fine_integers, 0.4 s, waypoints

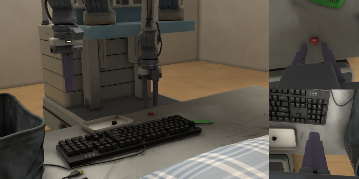R 669 -486 190, 0 0 -100, -8 -100 0, 0. L 538 -119 42, 1 0 -100, -7 -100 0, 32. Camera 1531 -820 405, -82 52 -24, 54 84 -3
66866,-48571,19016,-31364,1203,-46,0,53844,-11873,4207,31359,-1162,199,3176

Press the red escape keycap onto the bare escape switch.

66871,-48569,19022,-31365,1202,-48,48,53842,-11837,3625,31358,-1103,205,3176
